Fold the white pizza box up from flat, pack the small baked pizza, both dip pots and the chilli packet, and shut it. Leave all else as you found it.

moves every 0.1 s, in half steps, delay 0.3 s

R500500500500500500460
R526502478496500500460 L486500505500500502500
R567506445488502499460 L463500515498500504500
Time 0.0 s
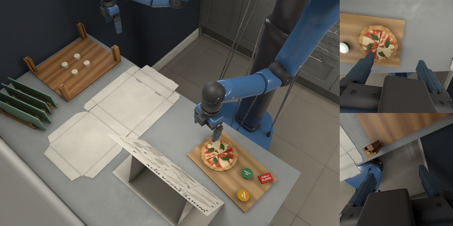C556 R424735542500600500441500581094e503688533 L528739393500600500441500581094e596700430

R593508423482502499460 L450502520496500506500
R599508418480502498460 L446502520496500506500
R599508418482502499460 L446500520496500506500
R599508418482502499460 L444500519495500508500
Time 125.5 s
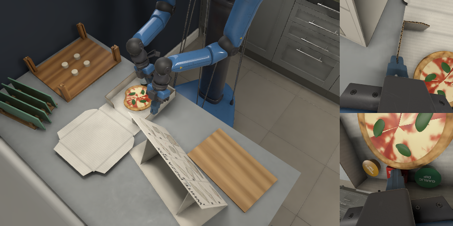C556 R472772473529593477428538559000e489721560 L475767433478591465423506563002e558720489

R486504481
R491506487
R497504494
hold
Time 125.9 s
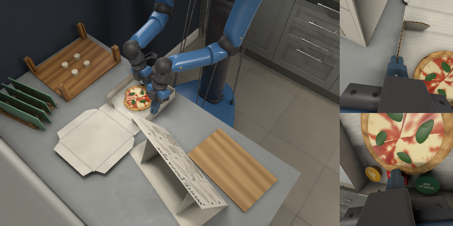C556 R469772470530593477428538559000e487721556 L475767433478591465423506563002e558720489

hold
hold
R496488500500500504500
R493472507503500508500
R486476529515500517500
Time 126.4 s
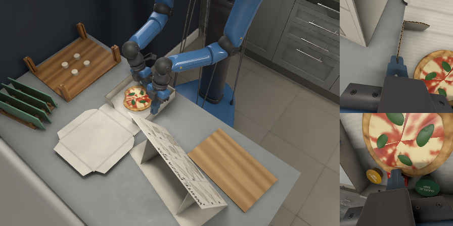C556 R469772469529593477428537559000e486721554 L475767433478591465423506563002e558720489

R476492550524500528500
R471500558527500534500
R471502554525500532500
R481508535518500522500
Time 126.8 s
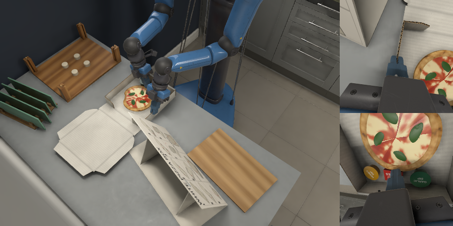C556 R466768473520597484425526561000e487721555 L475767433478591465423506563002e559720490

R491514517509500511500
R498516506
R500514502
R500508500
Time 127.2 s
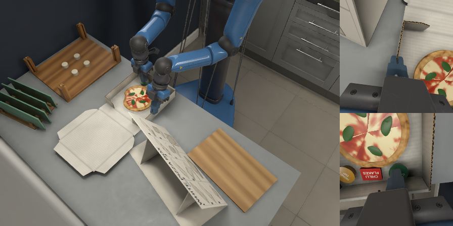C556 R461769483501600499423501563000e489721558 L475767433478591465423506563002e558720490

hold
hold
R492506501
R484506503
R482504502
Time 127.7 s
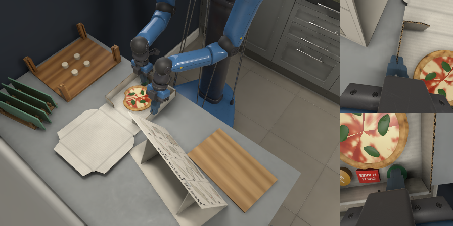C556 R461771483500600500423500563000e489721558 L475767433478591465423506563002e558720490

R482504502
R480504502
R480504500
R480504498
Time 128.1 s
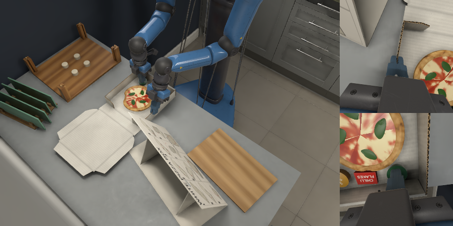C556 R459771484500600500423500563000e488721558 L475767433478591465423506563002e558720490

R482504497
R488504497
hold
hold
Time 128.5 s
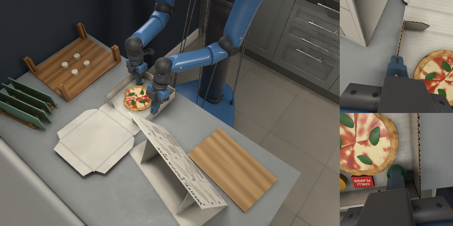C556 R455771484500600500423500563000e487721556 L475767433478591465423506563002e558720490

R496466500 L500502500500500498520
R488430497496502498540 L500498500
R459430483481510492540 L504470504502498502500
R428446472467518487540 L510442503505500506495
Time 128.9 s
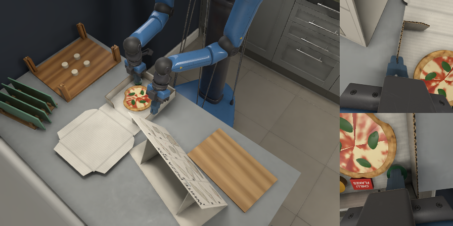C556 R453771483500600500423500563000e487721556 L475767433478591465423506563002e558720490

R403458464457522484540 L530454480506508504500
R391466457451524482536 L554484456502514500500
R396478451451526480500 L565502443500518500500
R406490446455526480500 L567512437500520498500
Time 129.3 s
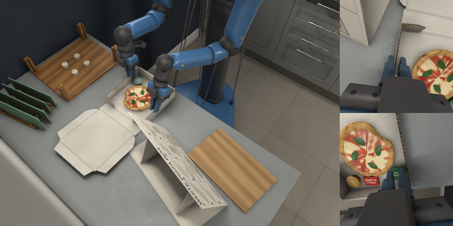C556 R445758480505599486428513568020e483720554 L476761434476591467423502564020e560720490

R419506441459526481500 L559524439498520498500
R429518438462524479500 L549536446500516500500
R435526436464524479500 L536544451500512500500
R437530437464524479500 L528546454500510500500
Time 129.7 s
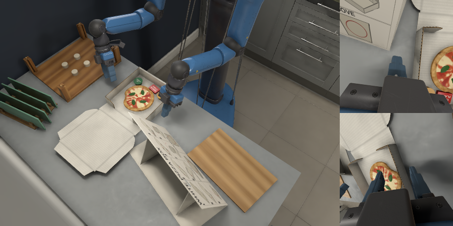C556 R422753470513586451446547569056e473718550 L489760422472592472432502573000e565721490

R441530437466522479500 L521538466500506502500
R445530437468520479500 L514526477500504502500
R454524450473518484500 L507512489
R467516467483514489500
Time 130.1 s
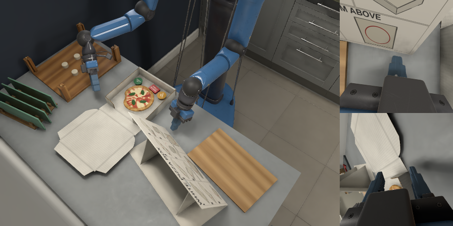C556 R407758456515567427468573560056e463714546 L497769411469592475440501580000e566721487

R485510483491508493500
R499504494
hold
hold
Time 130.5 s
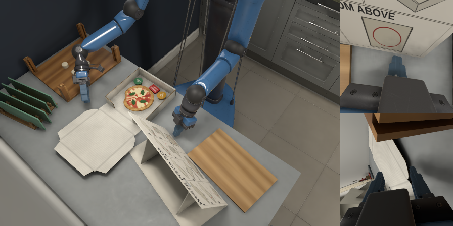C556 R396763445512549414485587547056e451707539 L499773408467592476442501581000e566721486

hold
R500500500
L494500496
L485500489
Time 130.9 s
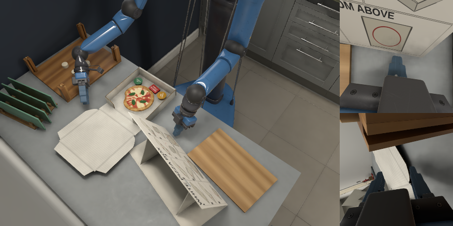C556 R396763444512548413486588546056e450706538 L499773408468591476442501581000e566721486

L477500482500498500500
L474500476500494500500
L474500470500490500500
L475500468500488500500
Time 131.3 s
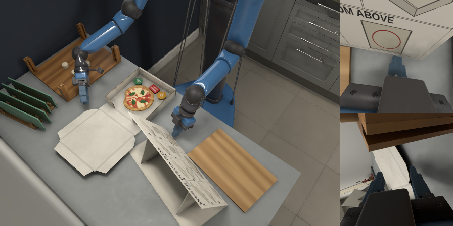C556 R396763444512548413486588546056e450706538 L498773407468591476442501581000e565720485

L472500470500486500500
L472498470500486500500
L474498470500488500500
L475500468500488500500
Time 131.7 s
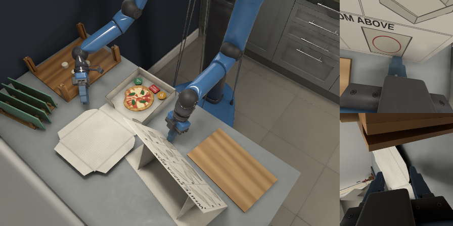C556 R396763444512548413486588546056e450706538 L492773400469592474436501577000e559719479

L475500468500486500500
L474500470500486500500
L480500476498490500500
L489498489
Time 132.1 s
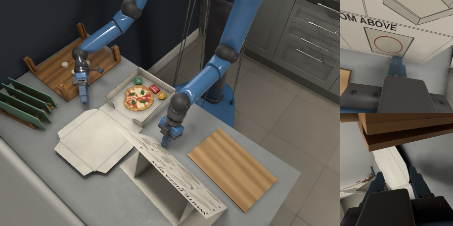C556 R396763444512548413486588546056e450706538 L486773394472592471429501570000e553716472

L498498498
hold
hold
hold
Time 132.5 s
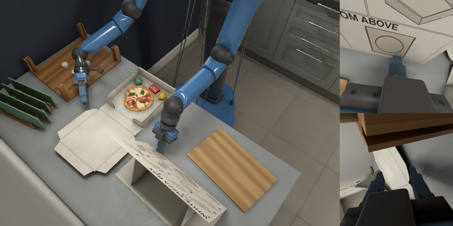C556 R396763444512548413486588546056e450706538 L482773389475592469424501565000e549713468

L518474528
L529450561500498500532
L511450591
L482462615
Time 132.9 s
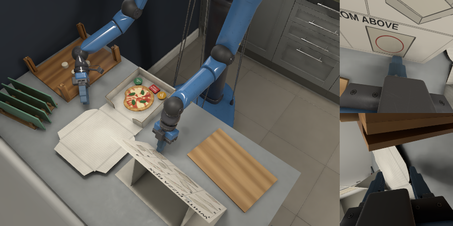C556 R396763444512548413486588546056e450706538 L482773389475592469424501565000e549713468

L467472628502498500500
L461480627502496500500
L465492611
L470506592
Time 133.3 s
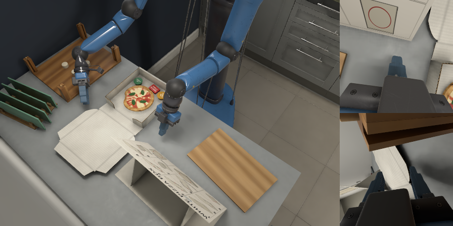C556 R396763444512548413486588546056e450706538 L483763407475591468423501564000e556718480

L483530555
L496548520500500500468
L500534504
hold
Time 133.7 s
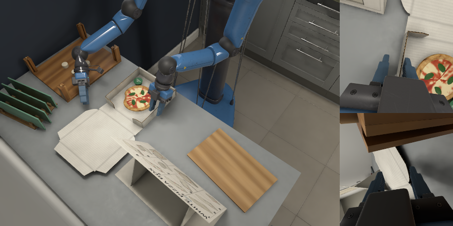C556 R396763444512548413486588546056e450706538 L476761431475591468422501563032e559720489

L500500500
hold
hold
hold
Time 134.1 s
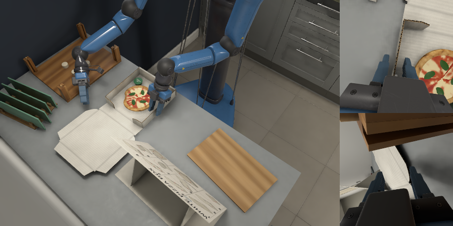C556 R396763444512548413486588546056e450706538 L475768434475591468422501563032e560720490

hold
hold
hold
hold
L502492504498500504500
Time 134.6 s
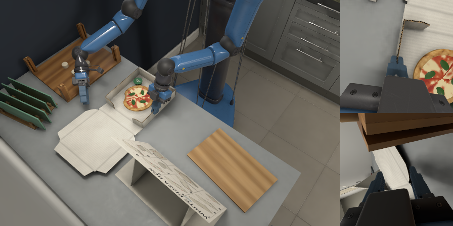C556 R396763444512548413486588546056e450706538 L475768434475591468422501563002e560720490

L503486506493500507500
L505482506489500507500
L505482506489500507500
L505482508489500509500
L505482508491500509500
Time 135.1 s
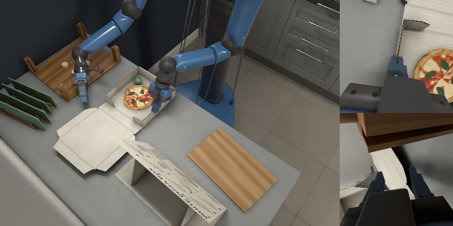C556 R396763444512548413486588546056e450706538 L476766435473590465422501563002e562721491

L504488504494500503500
hold
hold
hold
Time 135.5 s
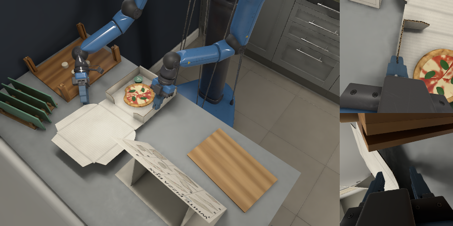C556 R396763444512548413486588546056e450706538 L477762436468585459422501562002e567721494

L500500500498500502500
R502498496
R504498476
R504500454
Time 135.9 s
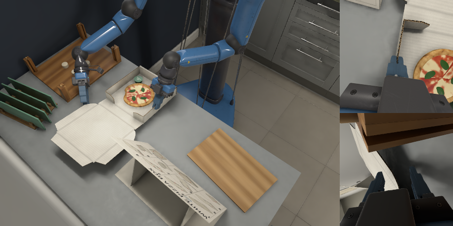C556 R396763444512548413486588546056e450706538 L477762436468585459422501562002e567721494

R505500442
R505500444
R503500468 L500506498502500498500
R503498492500498504484 L498512496506500495500
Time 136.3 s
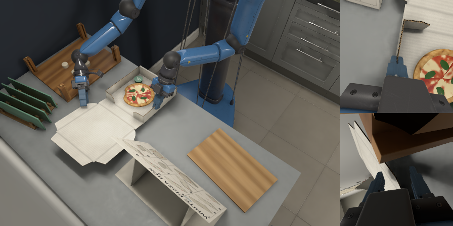C556 R397763437512548413486588546056e448703534 L477762436468585458422501562002e568721494

R504494504499490516500 L496514496507500493500
R505492506496480526500 L498514498507500493500
R507492507493478532500 L498514498509500493500
R507490507493478534500 L498514498509502493500
